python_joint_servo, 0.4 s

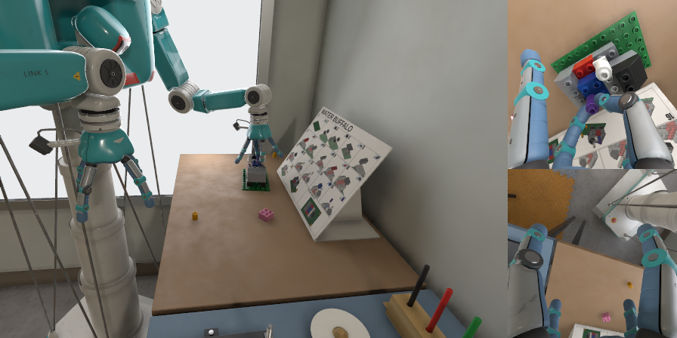R joints 46 53 -71 134 58 -89 -3, 273 -200 203, 0 1 -100, 0 100 1, 126, tips 0 -73 123, 72 0 123, 0 72 123, -72 0 123. L joints 11 16 -6 95 18 -99 -47, 418 315 97, 10 -2 -100, -53 84 -7, 8, tips 0 12 122, 80 0 121, 0 -10 122, -82 0 120. Torso joints 617. Base. Camera 624 -567 478, -22 88 -42, 96 27 6
right.servo_j([0.799, 0.931, -1.239, 2.343, 1.020, -1.547, -0.045])
right.gripper.move(0.126)
right.move_thumb(0.000, -0.073, 0.123)
right.move_index(0.072, 0.000, 0.123)
right.move_middle(0.000, 0.072, 0.123)
right.move_ring(-0.072, 0.000, 0.123)
left.servo_j([0.198, 0.284, -0.102, 1.666, 0.315, -1.719, -0.814])
left.gripper.move(0.008)
left.move_thumb(0.000, 0.012, 0.122)
left.move_index(0.080, 0.000, 0.121)
left.move_middle(0.000, -0.010, 0.122)
left.move_ring(-0.082, 0.000, 0.120)
torso.move(0.617)
base.move(0.000, 0.000, 0.000)

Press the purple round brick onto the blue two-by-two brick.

left.servo_j([0.232, 0.283, -0.108, 1.618, 0.318, -1.749, -0.812])
left.gripper.move(0.000)
left.move_thumb(0.000, -0.016, 0.100)
left.move_index(0.084, 0.000, 0.117)
left.move_middle(0.000, 0.028, 0.085)
left.move_ring(-0.084, 0.000, 0.118)
